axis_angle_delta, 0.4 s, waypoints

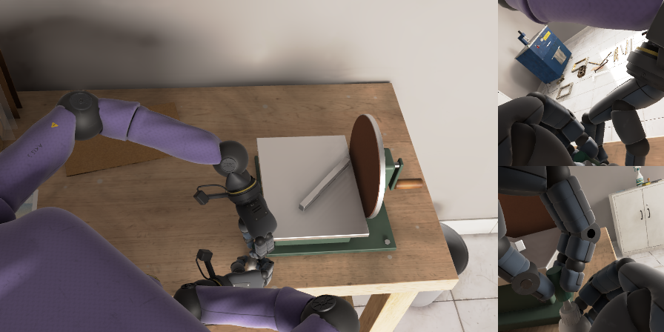R 478 -16 27, 71 42 -57, 51 -86 0, 15, tips 18 21 105, 26 52 107, 7 52 107. L 479 -12 86, -1 -5 -100, 17 98 -5, 2, tips 17 -30 105, 26 -48 106, 7 -48 106. Camera -9 -339 1104, 50 36 -79, 64 -76 5

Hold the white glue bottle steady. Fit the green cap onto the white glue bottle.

right position: 0.0 0.0 0.0; gripper: 0.0; thumb: 0.0 1.3 -0.3; index: 0.0 -0.9 -0.4; middle: 0.0 -0.4 -0.2
left position: 0.0 0.0 -1.0; gripper: 0.0; thumb: 0.1 -1.3 -0.4; index: 0.0 0.9 -0.4; middle: 0.0 0.5 -0.2
